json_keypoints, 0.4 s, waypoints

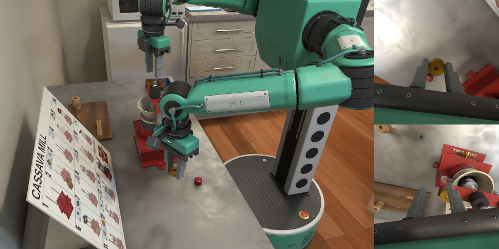R 619 109 246, 0 -1 -100, -43 90 -1, 36. L 622 439 110, 0 -1 -100, 53 -85 1, 29. Camera 771 1032 655, -24 -80 -55, -97 26 5
{"right": {"points": [618.3, 111.0, 366.3, 630.6, 84.1, 246.7, 606.7, 134.8, 246.0]}, "left": {"points": [621.3, 439.7, 230.1, 634.6, 418.3, 110.3, 608.9, 459.7, 109.9]}}

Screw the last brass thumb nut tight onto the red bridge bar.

{"right": {"points": [585.6, 49.4, 311.9, 607.5, 31.2, 192.0, 563.3, 65.7, 191.8]}, "left": {"points": [624.0, 386.3, 314.0, 630.1, 377.1, 194.1, 618.9, 393.8, 193.9]}}
